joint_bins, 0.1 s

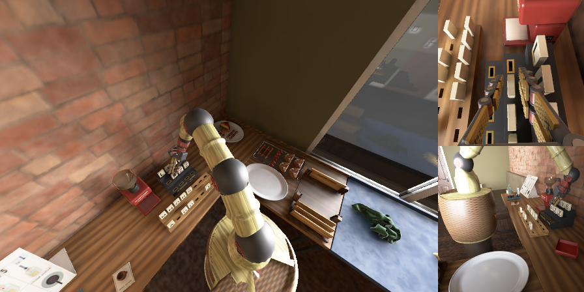R joints 7 47 19 78 41 59 39, 653 83 152, -15 59 -79, 97 25 0, 29. Torso joints 415. Base. Camera 46 144 1043, 52 -39 -76, -60 -80 0

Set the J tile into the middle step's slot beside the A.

131 121 129 135 126 129 126 56 128 128 128 128
